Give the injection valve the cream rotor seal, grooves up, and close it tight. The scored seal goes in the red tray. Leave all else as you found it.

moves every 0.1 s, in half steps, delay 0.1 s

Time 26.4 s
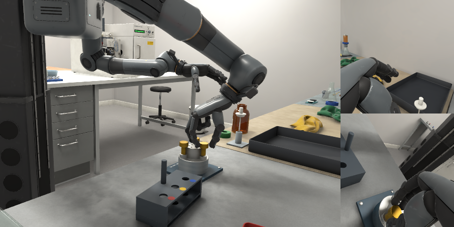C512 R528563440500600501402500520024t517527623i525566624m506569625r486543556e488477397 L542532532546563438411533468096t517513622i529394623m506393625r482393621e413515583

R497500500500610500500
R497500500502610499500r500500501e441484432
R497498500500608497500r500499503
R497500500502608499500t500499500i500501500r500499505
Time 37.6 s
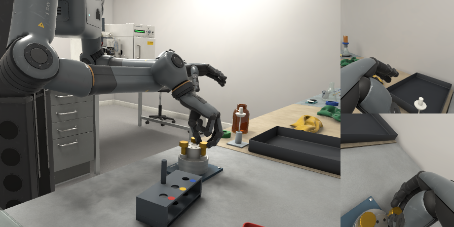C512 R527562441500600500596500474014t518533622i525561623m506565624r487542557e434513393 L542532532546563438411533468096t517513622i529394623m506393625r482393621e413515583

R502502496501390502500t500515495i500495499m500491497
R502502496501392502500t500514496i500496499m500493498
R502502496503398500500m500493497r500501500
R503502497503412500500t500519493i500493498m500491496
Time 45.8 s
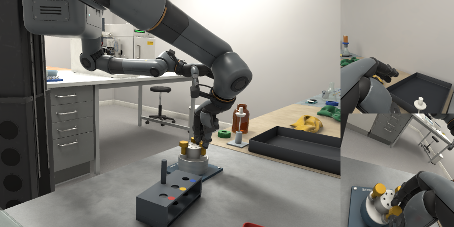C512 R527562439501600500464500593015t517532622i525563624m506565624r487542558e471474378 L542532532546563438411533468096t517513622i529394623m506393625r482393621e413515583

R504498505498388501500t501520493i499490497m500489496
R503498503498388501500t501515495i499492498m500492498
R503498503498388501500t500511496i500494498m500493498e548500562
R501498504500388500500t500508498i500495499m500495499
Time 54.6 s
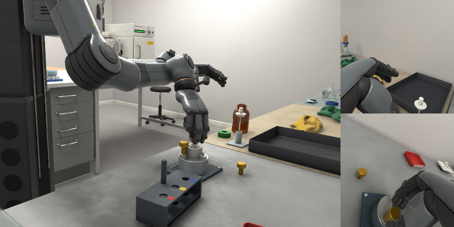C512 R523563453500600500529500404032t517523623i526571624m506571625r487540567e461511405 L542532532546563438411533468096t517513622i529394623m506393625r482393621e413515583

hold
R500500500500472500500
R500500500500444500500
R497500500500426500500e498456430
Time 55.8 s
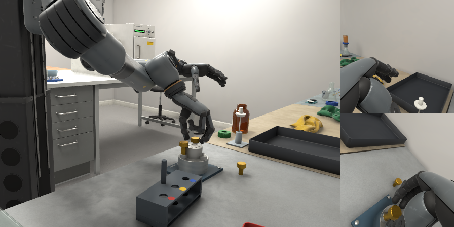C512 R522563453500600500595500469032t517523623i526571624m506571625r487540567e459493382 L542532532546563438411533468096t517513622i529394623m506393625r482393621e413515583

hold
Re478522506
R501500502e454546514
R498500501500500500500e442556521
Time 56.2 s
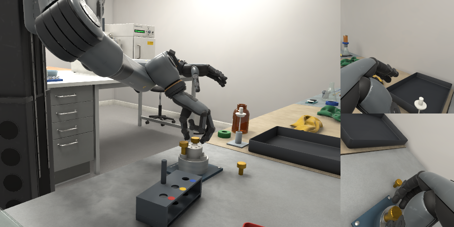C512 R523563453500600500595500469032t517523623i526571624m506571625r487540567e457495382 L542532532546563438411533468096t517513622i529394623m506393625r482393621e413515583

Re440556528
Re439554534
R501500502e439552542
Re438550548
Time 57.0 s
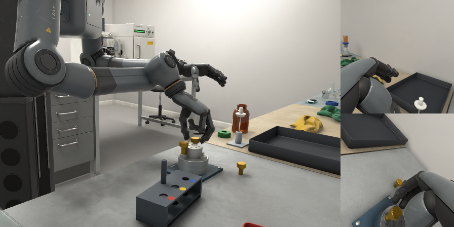C512 R522563453500600500595500469032t517523623i526571624m506571625r487540567e435515396 L542532532546563438411533468096t517513622i529394623m506393625r482393621e413515583

R500500500500504500500
R500500500500526500500
R500500500500552500500
R500498500500572500500
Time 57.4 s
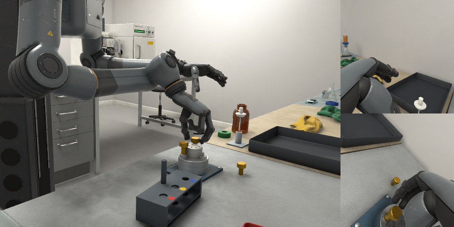C512 R523563453500600500590500457032t517523623i526571624m506571625r487540567e435516399 L542532532546563438411533468096t517513622i529394623m506393625r482393621e413515583

R501500502500582500500
R503500500498578501500
R502500499498568501500e524516574
R499500498499554498500
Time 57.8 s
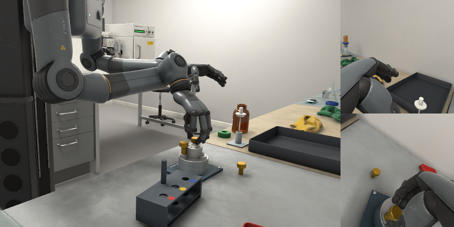C512 R523563453500600501552501415032t517523623i526571624m506571625r487540567e437523418 L542532532546563438411533468096t517513622i529394623m506393625r482393621e413515583

R499498498499540498500
R500500500498522501500
hold
hold
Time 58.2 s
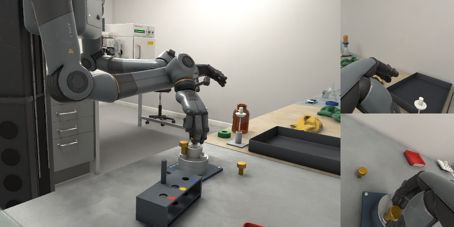C512 R523563453500600500529500404032t517523623i526571624m506571625r487540567e441525427 L542532532546563438411533468096t517513622i529394623m506393625r482393621e413515583

R499500498500500500500
Rt500502500i500499500m500497500
R500500500t500508500i499493500m500495500
R501500502500498500500t500509500i499491500m500495500
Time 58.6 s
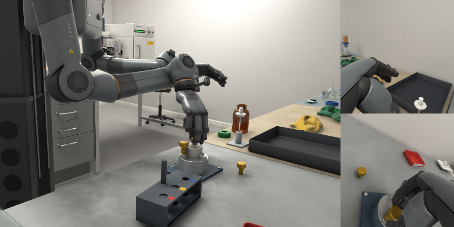C512 R522563452500600500529500404030t517523623i526570624m506570625r487540567e441525427 L542532532546563438411533468096t517513622i529394623m506393625r482393621e413515583

R501500502500496500500t500504500i500496500m500495500
Ri500499500m500495500
R500500500500498500500t501509498i500495499m500495498
R500500500500496500500t504529489i499485495m500487494r500500497
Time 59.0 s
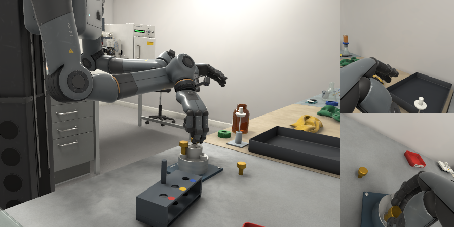C512 R523563453500600500531500405020t517528623i525565624m506565625r487540567e441525427 L542532532546563438411533468096t517513622i529394623m506393625r482393621e413515583

Rt505539481i498480492m500482491
R500498500500492500500r500500497
R499498498500466500500t505537481i498480492m500482491r500500497
R499498498502436499500t505536483i498480493r500500497e480488425
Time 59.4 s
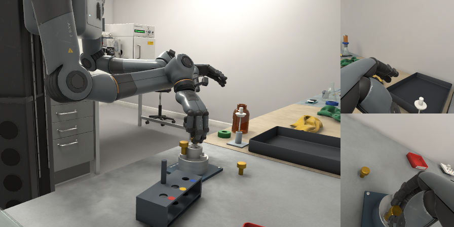C512 R523564453500600500538500407015t516532623i525563624m506564624r487540564e440525426 L542532533546563438411533468096t517513622i529394623m506393625r482393621e413515583

R499498498502412499500r500500497
R499498498500396500500t506536482r500500497
R499500498500390500500e484446374
R499500498501388502500t505532486i499483494m500484493r500501497
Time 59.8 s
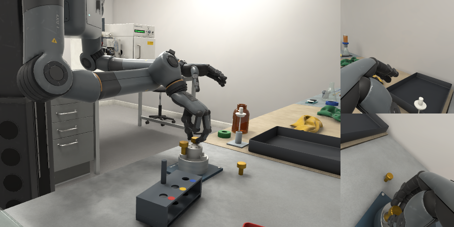C512 R522563453500600499588499452015t517532623i525563624m506564624r487540560e435520406 L542532532546563438411533468096t517513622i529394623m506393625r482393621e413515583

R499500498501388502500t504528489i499486495m500487495
R499500498500388500500t503524490i499487495m500488495e530402397
R500500500500388500500t502522492i499489496m500490496r500501499
R498500501501392502500t502520493
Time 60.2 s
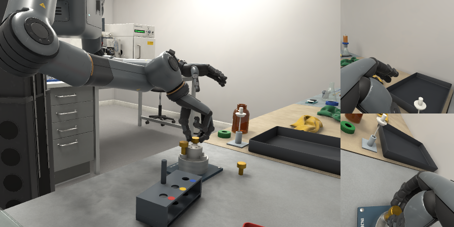C512 R522563453501600499594500534015t517532623i525563624m506564624r487541557e437503382 L542532532546563438411533468096t517513622i529394623m506393625r482393621e414515583

R500500500503406503500t503524491i499488496m500489495r500501499
R499500498503422503500t504529488i499486495m500486494
R499500498501428502500t505533485i499483494m500485493
R500500497500430500500t505536483i499482493m500483492r500501500
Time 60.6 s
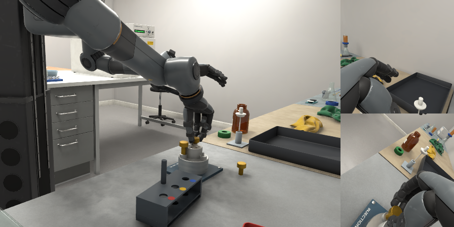C512 R522563453500600500552500585015t517531623i525563624m506564624r486542556e454480372 L542532532546563438411533468096t517513622i529394623m506393625r482393621e413515583

R502500496500432500500t505533485i499483494m500485493
R502500499500432500500t505536483i498481493m500483492
R502500499498418501500t505534484i499482493
R502500499500402503500t504533485m500484493
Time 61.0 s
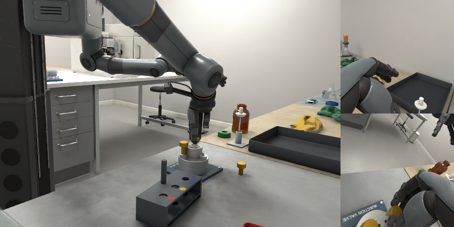C512 R522563453502600500502500600015t517532623i525563624m506564624r486543556e468469375 L542532533546563438411533468096t517513622i529394623m506393625r482393621e413515583

R501500502500392503500t504531486i499483494m500485493
R501500502498388501500t504530487i499484494m500486494
R501498502498388501500t503529488i499485495e563516573
R501498502498388501500t503528488
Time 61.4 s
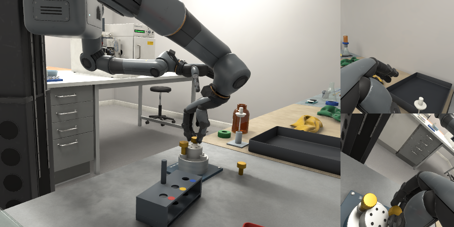C512 R523563453501600501429500570015t517532623i525563624m506564624r486543556e480475386 L542532532546563438411533468096t517513622i529394623m506393625r482393621e413515583

R501500502498388501500t503527489m500487494
R498498501497388500500i499485495e543500566
R498498501497390500500t503526490i499486495m500487495
R498500501497390500500m500488495
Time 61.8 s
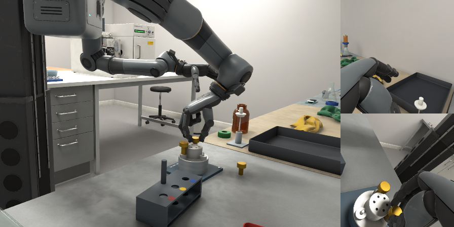C512 R523563453501600502400501495015t517531623i525563624m506564624r486543556e491476401 L542532532546563438411533468096t517513622i529394623m506393625r482393621e413515583

R498498501499388498500t503526490e520492536
R498498501499388498500t503525490
R498500501497422500500
R498498501497468500500t503526490
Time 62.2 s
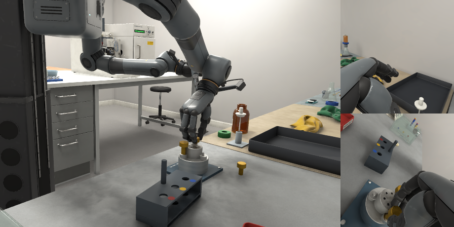C512 R523563453500600502434501424015t517531623i525563624m506563624r486543556e495474408 L542532533546563438411533468096t517513622i529394623m506393625r482393621e413515583

Rt503528489m500488495
R499498498500498500500
hold
hold
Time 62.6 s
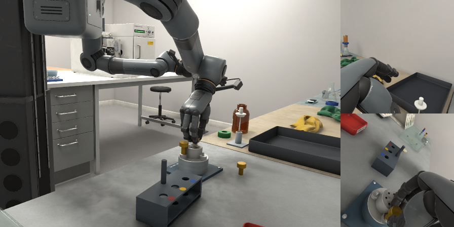C512 R523563453499600502440501420015t517531623i525563624m506563624r486543556e496474409 L542532532546563438411533468096t517513622i529394623m506393625r482393621e413515583

R497500500499502498500t502525490i499487495m500489495
R499500498499510498500t501512496i500494498m500495498
R499498498500546500500t500499500i500501500m500501500
R499500498500584500500e492508488
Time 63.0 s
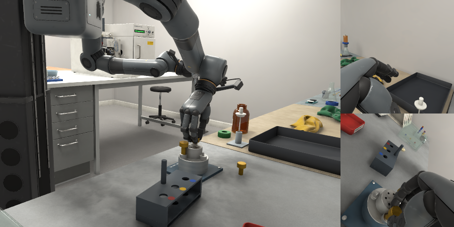C512 R523563453500600501434501424016t516530623i525563624m506564624r486543556e496474409 L542532532546563438411533468096t517513622i529394623m506393625r482393621e413515583

R499500498500602500500t501499500i500502500m500502500
R499498498500608500500t501499500i500502500m500502500
R497500497500610500500t501497500i500503500m500503500
R497500497500610500500i500503500m500503500e463504442
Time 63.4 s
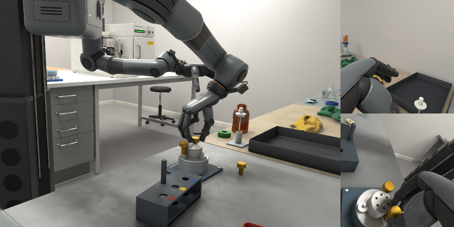C512 R523563453501600501400501492022t517528623i525566624m506566624r486543556e493476404 L542532532546563438411533468096t517513622i529394623m506393625r482393621e414515583

R496500498500610500500i500502500m500501500
R497500500503610500500r500498504e451492431
R497500500502608499500r500497506
R497500500502608499500t499499500r500497507
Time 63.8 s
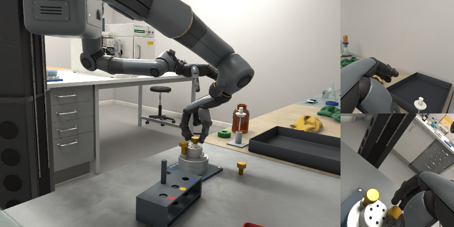C512 R523563453501600500428500569026t517526623i525568624m506568624r487542558e484476391 L542532532546563438411533468096t517513622i529394623m506393625r482393621e413515583

R497500500502610499500m500501500r500499506e438476434
R497500500502608499500r500500504
R498500501502592499500
R497500503502576499500r500500502e455492470
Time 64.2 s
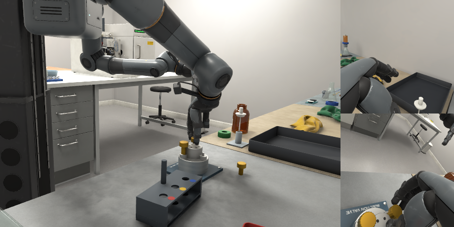C512 R523563452500600500500500600027t517525623i525568624m506569624r487540565e471471377 L542532532546563438411533468096t517513622i529394623m506393625r482393621e414515583

R497500505502568499500r500500501e445522476
R495500507502568499500e426558482
R497500505500570497500e415580494
R497500503500572497500
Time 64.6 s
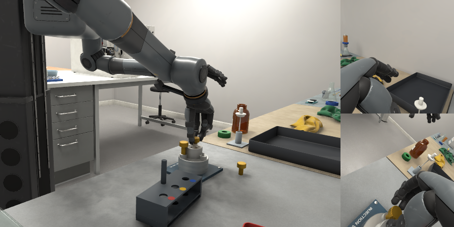C512 R522563453499600500551500586027t517525623i525568624m506569624r487540567e459476372 L542532532546563438411533468096t517513622i529394623m506393625r482393621e413515583

R498500504497584497500
R501500504497600497500
R504498502499610496500
R503498500497612497500e446608597
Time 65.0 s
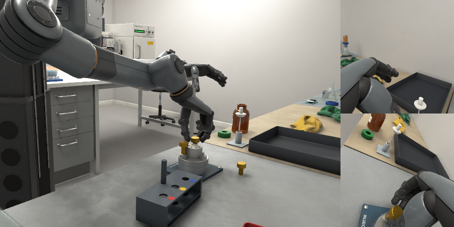C512 R522563453499600501594500535027t517525623i525568624m506569624r487540567e441497377 L542532532546563438411533468096t517513622i529394623m506393625r482393621e413515583

R501498502496612498500
R503498503497612500500e493578617
R503498503499610498500
R503496503496610498500
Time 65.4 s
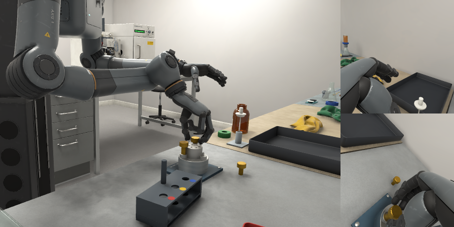C512 R523563453500600502588501453027t517525623i525568624m506569624r487540567e433517400 L542532532546563438411533468096t517513622i529394623m506393625r482393621e414515583

R501496502496610501500e535534626
R501496502497608500500e547516610
R500496503497574500500
hold
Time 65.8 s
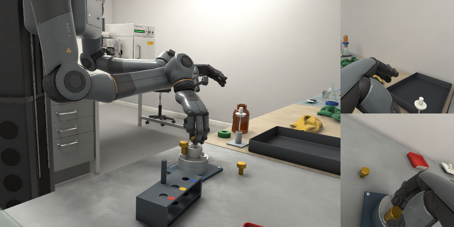C512 R523563453500600501528501404027t517525623i525568624m506569624r487540567e440525425 L542532533546563438411533468096t517513622i529394623m506393625r482393621e413515583

R497498500498504501500
hold
hold
hold
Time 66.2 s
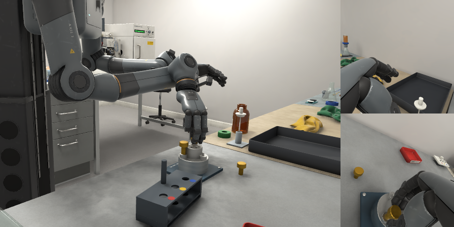C512 R522563452500600500523500403027t517525623i525568624m506569624r487540567e441525429 L542532532546563438411533468096t517513622i529394623m506393625r482393621e413515583

R503500500
R503498500
hold
hold
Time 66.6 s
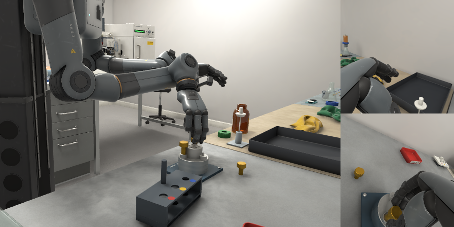C512 R523563453500600500523500403027t517525623i525568624m506569624r487540567e442525430 L542532532546563438411533468096t517513622i529394623m506393625r482393621e413515583

hold
Rt500501500i500499500m500499500
R500500500500498500500t500504500i500496500m500495500
hold
R500500500500490500500t500504500i500496500m500495500
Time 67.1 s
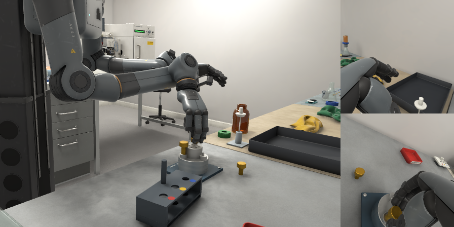C512 R523563453500600500524500403023t517527623i525566624m506566625r487540567e442525429 L542532532546563438411533468096t517513622i529394623m506393625r482393621e413515583

R500500500500456500500t501503499i500499499m500498499
R500500500500418500500t503524492i499489496m500489495r500500498e474490406
R497500500500398500500t506541479i498480491m500480489r500500497
R497500500502392499500t507547472i498476490m500476487e474460375
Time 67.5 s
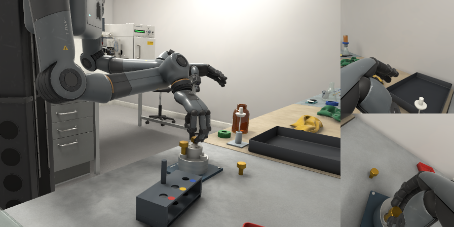C512 R523563453500600499562500421016t517531623i525562623m506564624r487540566e439524419 L542532533546563438411533468096t517513622i529394623m506393625r482393621e413515583

R499500498502390499500t507546472i498476490m500475487r500500497
R500498497500390500500t506544474i498477491m500476488r500500497
R500500497501390502500t505540478i498480492m500478489e511418387
R500500497501390502500t504535483i499483494m500482492r500500497
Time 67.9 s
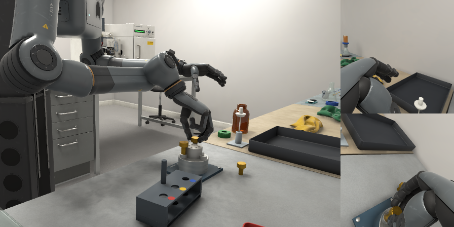C512 R522563453500600499600500493014t517532622i525562624m506564624r487540562e435513393 L542532532546563438411533468096t517513622i529394623m506393625r482393621e413515583

R500500497501390502500t503529487i499487495m500485493
R502500499501392502500t502522492i499490497m500488495r500500497e577382431
R503500497503406500500t501515495i500494498m500491497r500501497
R503500497503422500500t501508498i500498499m500495498
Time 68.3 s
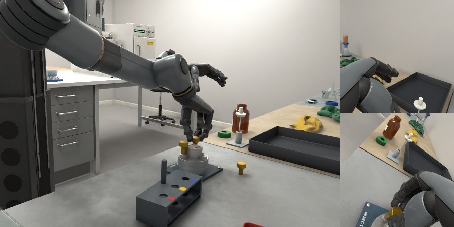C512 R522563453501600499574500568015t516531623i525562624m506564624r487540559e445491374 L542532532546563438411533468096t517513622i529394623m506393625r482393621e414515583

R503500497500428500500t501505499i500499500m500497499r500501498
R505500496498430501500t501507499m500495499r500501499
R505500496498432501500t501515496i500495499m500492497r500501500
R505500496500432500500t501524491i499489496m500488495
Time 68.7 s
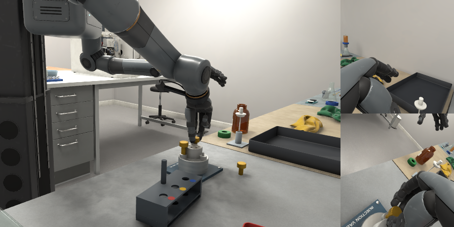C512 R522562453501600500528500596017t518530623i525563624m506564624r487542556e463472372 L542532532546563438411533468096t517513622i529394623m506393625r482393621e413515583

R504502499500420503500t501526490i499487496m500486494
R504500499500402503500t501524491i499487496r500501500
R506500500501390502500
R506500500501388502500t501522492i499488496
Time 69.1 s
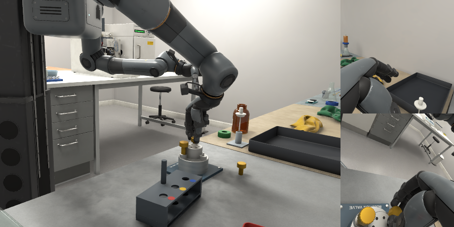C512 R522563452502600500464500593015t517532623i525562624m506564624r486543557e473472379 L542532532546563438411533468096t517513622i529394623m506393625r482393621e413515583

R504500502498388501500t501520493i499490497m500489496
R505500503498388501500t500517495i499491498m500490497e561508577
R504500505498388501500t500515495i499493498m500491497
R503500503497388500500t500513496m500492497
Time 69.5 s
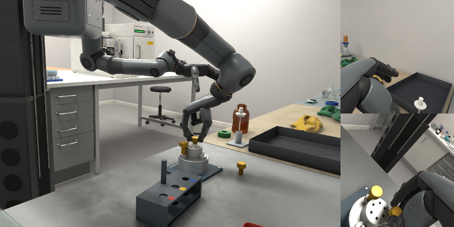C512 R523563452501600502406500535016t517531623i525563624m506564625r486543557e486476394 L542532532546563438411533468096t517513622i529394623m506393625r482393621e414515583

R503500503499390498500t500511497i500495499m500493498e537494558
R504500505499390498500t500509498i500496499m500494498
R501500504497388500500
R501500504497390500500t500508498i500497499
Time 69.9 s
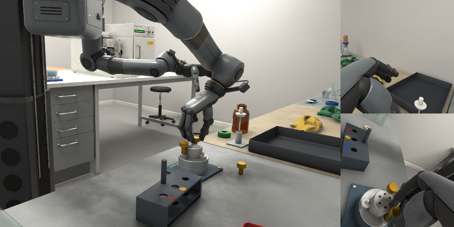C512 R523563453501600502411501455017t516530623i525562625m506564625r486543557e494475405 L542532532546563438411533468096t517513622i529394623m506393625r482393621e413515583

R501500504498422501500m500495498
R500500503500466500500t500508498
R500500503
Rt500510497i500496499m500494498
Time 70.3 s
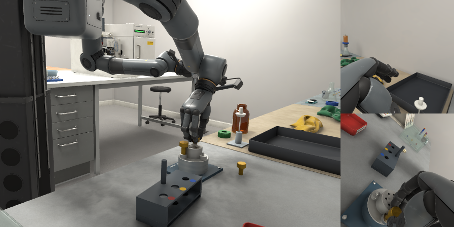C512 R523563453500600502440501420017t517530623i525563624m506564625r486543557e496474408 L542532532546563438411533468096t517513622i529394623m506393625r482393621e413515583

hold
Rt500504499i500498499m500497499
R498500501500502500500t500499500i500501500m500501500
R498500501500534500500t500498500
R500500500500576500500t500498500i500502500m500502500e495508494
R499500498500600500500t500498500i500502500m500502500
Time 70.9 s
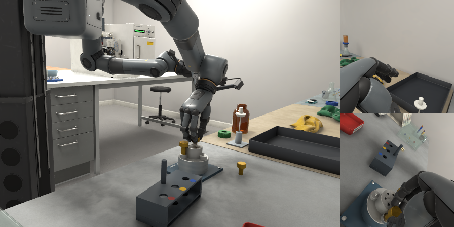C512 R523563453500600501432501427020t517529623i525564625m506566625r486543557e495475408 L542532532546563438411533468096t517513622i529394623m506393625r482393621e414515583

R500500497500606500500t500497500i500503500m500503500
R499500498500608500500
R499500498500610500500i500502500r500500501e468502448
R497500497501610502500r500498504
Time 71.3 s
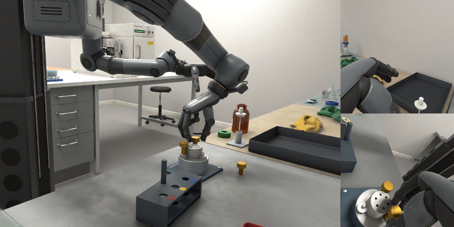C512 R523563453501600501400501496025t517526623i525567625m506568625r486543557e491477402 L542532532546563438411533468096t517513622i529394623m506393625r482393621e413515583

R499498498503610500500r500498506
R499500498502608499500r500498507e446488428
R499500498500608500500r500499505
R497500500500610500500r500499504
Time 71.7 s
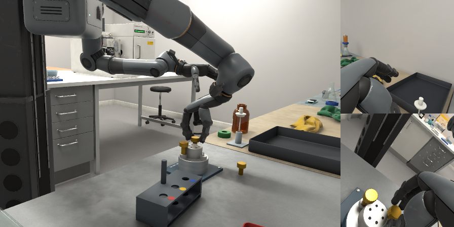C512 R523563453501600500430500572027t517525623i525568625m506569625r487541562e481476388 L542532532546563438411533468096t517513622i529394623m506393625r482393621e413515583

R497500500500610497500r500500502e438470437
R497500500500596497500
R496500501502580499500
R495500504502570499500e449512475
